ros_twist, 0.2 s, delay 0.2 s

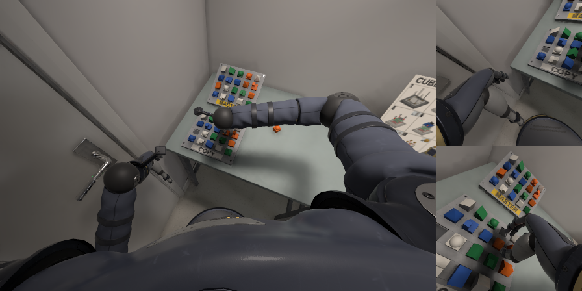R 520 -123 63, 1 -1 -100, 87 -50 1, 37, tips 14 20 124, 24 72 126, 6 72 125, -10 42 58, -22 40 54. L 355 154 93, -5 -32 -94, -91 -37 17, 96, tips 15 12 123, 21 -106 124, 4 -106 125, -13 -107 122, -28 -104 102. Base. Camera 114 -11 652, 47 -8 -88, -17 -99 0

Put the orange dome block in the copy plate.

right_twist: {linear: {x: -0.017, y: -0.248, z: 0.019}, angular: {x: 0.00, y: -0.01, z: -0.64}}
right_gripper: {position: 0.039}
right_thumb: {thumb_x: 0.000, thumb_y: 0.000, thumb_z: 0.000}
right_index: {index_x: 0.000, index_y: 0.000, index_z: 0.000}
right_middle: {middle_x: 0.000, middle_y: 0.000, middle_z: 0.000}
right_ring: {ring_x: 0.001, ring_y: 0.000, ring_z: 0.008}
right_little: {little_x: 0.000, little_y: 0.000, little_z: 0.005}
left_twist: {linear: {x: 0.000, y: 0.000, z: 0.000}, angular: {x: 0.00, y: 0.00, z: 0.00}}
left_gripper: {position: 0.096}
left_thumb: {thumb_x: 0.000, thumb_y: 0.000, thumb_z: 0.000}
left_index: {index_x: 0.000, index_y: 0.000, index_z: 0.000}
left_middle: {middle_x: 0.000, middle_y: 0.000, middle_z: 0.000}
left_ring: {ring_x: 0.000, ring_y: 0.000, ring_z: 0.000}
left_little: {little_x: 0.000, little_y: 0.000, little_z: 0.000}
cmd_vel: {linear: {x: 0.000, y: 0.000}, angular: {z: 0.00}}
